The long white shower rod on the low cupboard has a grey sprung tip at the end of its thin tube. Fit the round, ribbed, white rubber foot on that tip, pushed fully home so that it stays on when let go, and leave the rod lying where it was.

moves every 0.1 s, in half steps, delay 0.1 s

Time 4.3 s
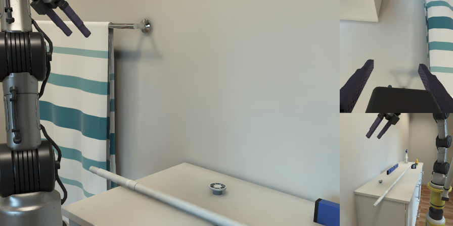C513 R439513539549572549429500571080e433476440

hold
R515506493504508505500
R537516485511520510500
R558524478519534518500
R572532470525548526500
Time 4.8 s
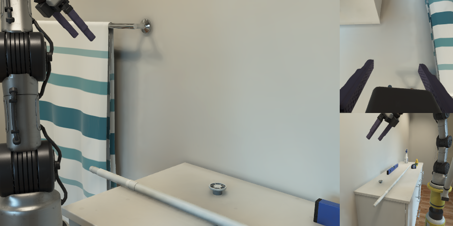C513 R445515537551572548437492577080e434475438

R579538467530556528500
R577542467533558529500
R576542468535560528500
R572542470535562528500
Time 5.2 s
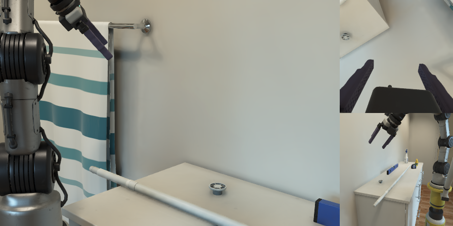C513 R462524530554572543479462590080e439475432

R568544471536562527500
R566544470537562525500
R564546471537562525500
R562546472539560524500
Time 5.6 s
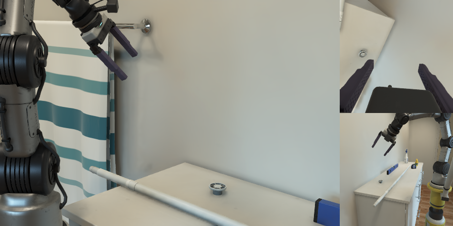C513 R477533523558573537529439574080e441476428

R560546473540560521500
R557548475540562521500
R557550475540562521500
R555550475541562519500
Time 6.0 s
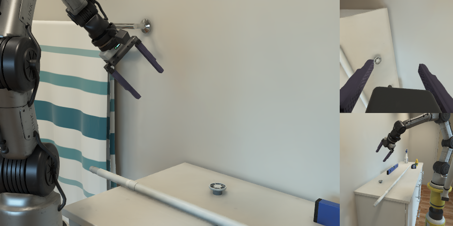C513 R490544518562572531566431531080e443478428

R554552478542562516500
R554556478542560516500
R552558479544560515500
R550558480546562514500
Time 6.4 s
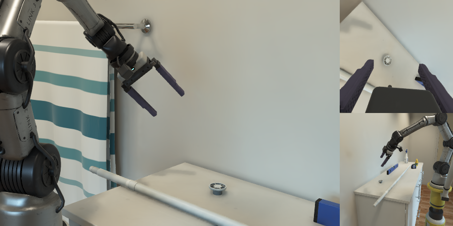C513 R502556512565572525576439476080e445482431

R548562481546560514500
R546566481545560513500
R545570482546560510500
R545576484546560510500
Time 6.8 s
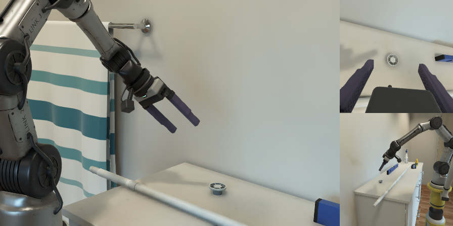C513 R513571508568571518557464426080e449488436

R541578488545556508500
R533578492540550506500
R525570493530536504500
R518560496519522503500
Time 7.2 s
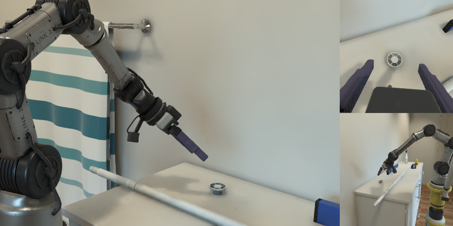C513 R522588506571570513524494403080e453499443

R511540500510512502500
hold
hold
hold
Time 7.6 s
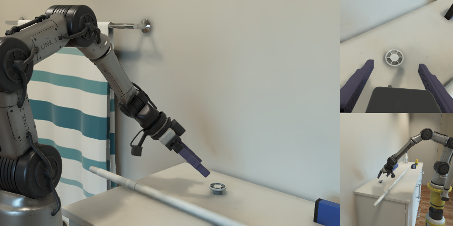C513 R524595505571570512516500401080e455505447

hold
R513510505500500500486
R526520508
R532532508
R535538509
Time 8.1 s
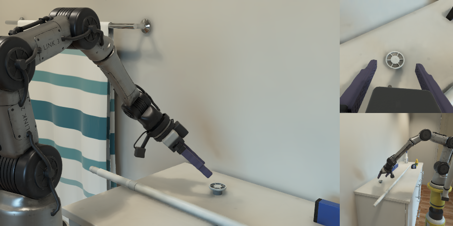C513 R526597506571570512516500401066e457507448

R532540508
R525538506
R518534505
R514530502500500500494
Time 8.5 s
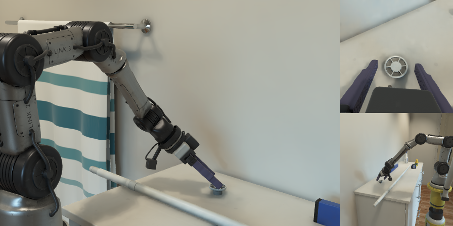C513 R533605508571570512516500401066e462513453

R510520502
R507514501
hold
hold
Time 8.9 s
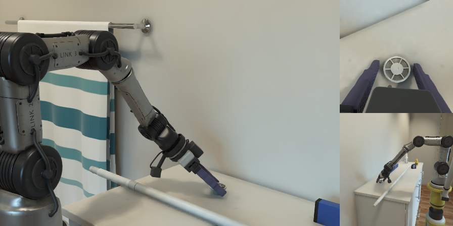C513 R536610508571570512516500401060e464517455

hold
R500500500499498498474
hold
R500500500500500500500
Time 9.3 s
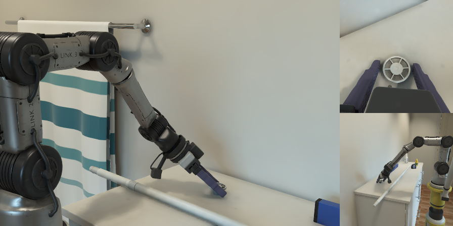C513 R536611508571570512517500401050e464517455

hold
hold
hold
R495474502500500500497
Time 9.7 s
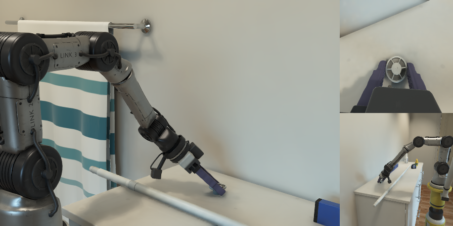C513 R536611508571569512517500401035e464517455

R487446506497498499500
R469422514484488498500
R451414522465478496497
R425424534449466494497
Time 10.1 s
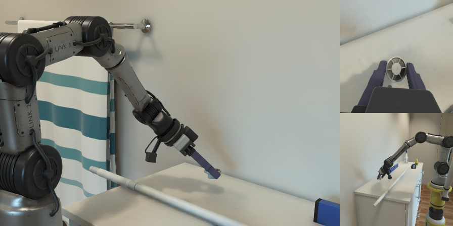C513 R531598511571569511523491403034e461510453

R406442540441460496497
R395462545437458497497
R389478550436456498497
R384490550436456500497
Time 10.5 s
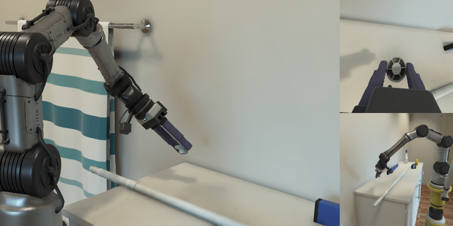C513 R510586520571570501549451428033e453501459

R384498550437458502497
R384506550438458504497
R383510548439458506497
R383516548438458508497
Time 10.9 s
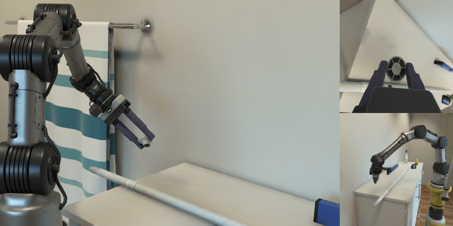C513 R484586531572569491566429476033e442504473

R385520547438458508497
R387528546439458510497
R388536544439458514497
R397548540441460515497
